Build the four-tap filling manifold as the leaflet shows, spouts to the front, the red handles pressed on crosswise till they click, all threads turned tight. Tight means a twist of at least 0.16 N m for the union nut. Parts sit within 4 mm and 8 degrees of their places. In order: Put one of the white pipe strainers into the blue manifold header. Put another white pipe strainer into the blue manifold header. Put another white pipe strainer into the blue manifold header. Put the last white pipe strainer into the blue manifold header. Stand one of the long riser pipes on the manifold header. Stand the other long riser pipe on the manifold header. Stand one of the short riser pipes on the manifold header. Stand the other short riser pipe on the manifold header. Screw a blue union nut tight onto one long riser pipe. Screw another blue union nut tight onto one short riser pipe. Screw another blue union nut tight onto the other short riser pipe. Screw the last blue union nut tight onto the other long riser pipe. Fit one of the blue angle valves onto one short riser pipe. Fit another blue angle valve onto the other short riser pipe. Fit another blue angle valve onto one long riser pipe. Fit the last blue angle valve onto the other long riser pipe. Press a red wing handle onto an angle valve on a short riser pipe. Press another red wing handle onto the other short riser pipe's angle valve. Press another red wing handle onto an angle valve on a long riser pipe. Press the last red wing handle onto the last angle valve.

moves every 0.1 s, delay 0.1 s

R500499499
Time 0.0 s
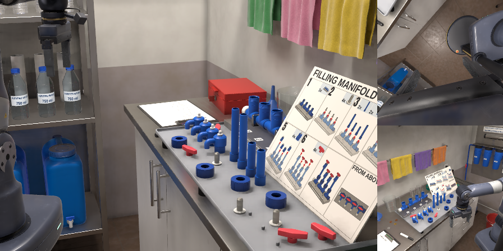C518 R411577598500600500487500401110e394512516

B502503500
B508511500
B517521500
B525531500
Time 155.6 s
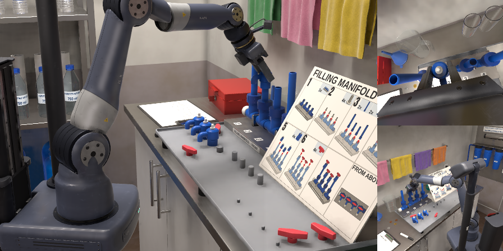C518 R561591632555581518531500405036e464531569

hold
R499501499499501500510
hold
R499500499
hold
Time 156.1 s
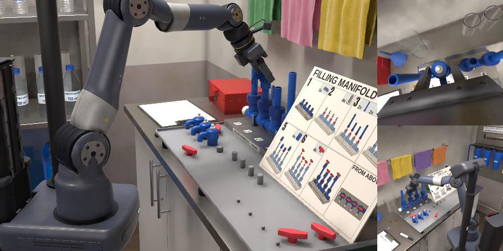C518 R561592632555582517530499405046e464531569

R496490497
R490476495501499500500
R478478492500499503500
R463499486498500508500
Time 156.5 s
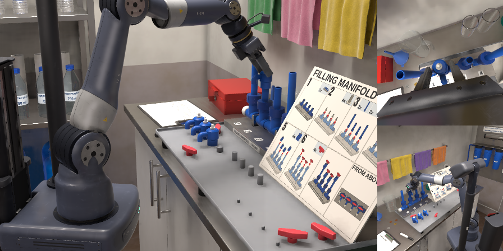C518 R556585630554583517531500405046e460529566

R455519483496500512500
R452530481495500515500
R454535481494500517500
R458539478494501518500
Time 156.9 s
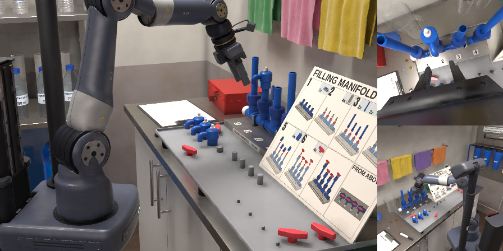C518 R537596623536593512531500405046e453526561

R461541477494501517500
R465539478494500515500
R470535481495500513500
R478530486497500510500
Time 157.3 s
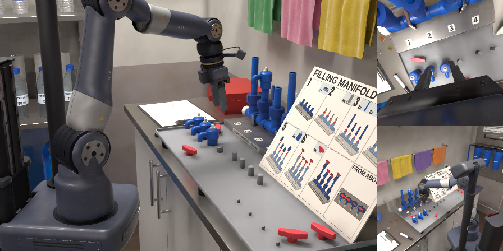C518 R522613614514599504530499405046e453526561

R486521491498500506500
hold
R498501498
hold
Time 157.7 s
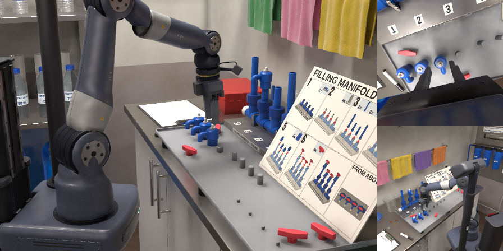C518 R518619612509600502530499405046e454526561

hold
R501510499
R501521499
R501525499
R501521499
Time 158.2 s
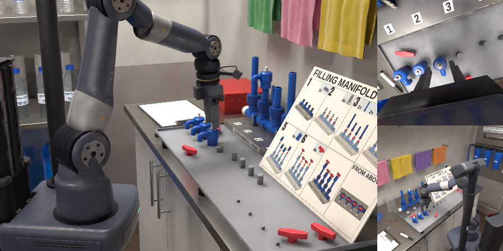C518 R518625612509600502530499405046e456527563

R500516499
R500511499
hold
R500501499
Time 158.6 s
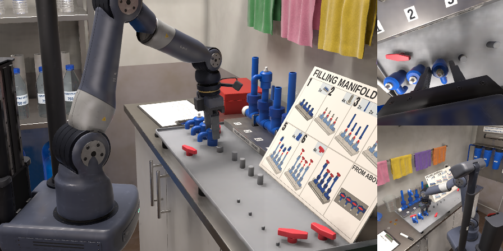C518 R519631612509600502530499405046e458528565

hold
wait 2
R499499499500500501460
R499499499500500501460
R500500499500500500460
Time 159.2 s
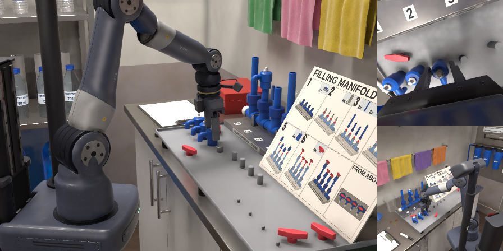C518 R519631612508600502530499405039e459528565

R500500499500500500490
R499497499500500500490
R499486499500500500490
R501473499
